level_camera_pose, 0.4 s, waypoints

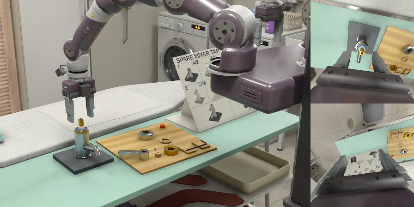R 393 402 1692, 0 100 0, -81 0 -58, 94. L -243 601 1481, 0 100 -1, 78 0 63, 62. Base. Camera 1621, 0 35 94, 100 0 0
R598600673500600500419500442094 L439650620500600499578500563062 B500500500

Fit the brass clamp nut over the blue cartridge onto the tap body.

L451646621500600499588500548062
